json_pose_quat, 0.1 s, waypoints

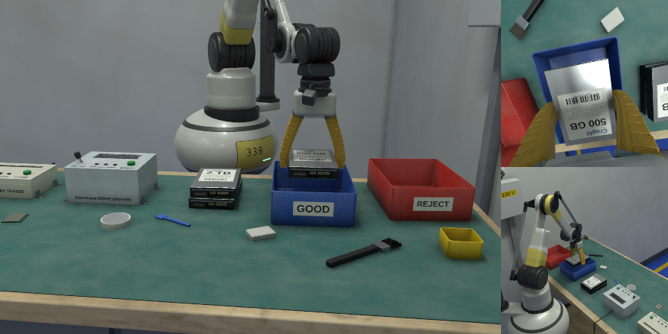R 527 -150 954, 0 0 -100, -68 -73 0, 98. Camera 1197 -859 1249, -75 60 -29, 63 78 0
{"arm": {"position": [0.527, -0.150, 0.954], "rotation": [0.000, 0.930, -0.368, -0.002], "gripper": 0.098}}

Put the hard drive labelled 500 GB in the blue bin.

{"arm": {"position": [0.527, -0.150, 0.944], "rotation": [0.000, 0.930, -0.367, -0.002], "gripper": 0.084}}
